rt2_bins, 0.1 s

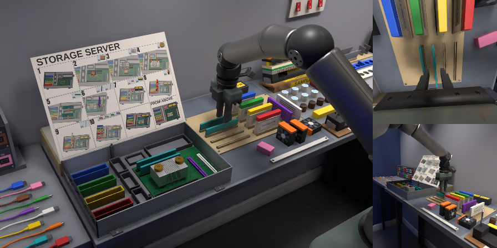R 654 54 65, 0 0 -100, -100 0 0, 28. Camera -227 790 825, 68 -46 -57, -53 -85 4

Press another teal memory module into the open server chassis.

0 128 128 127 128 128 128 191
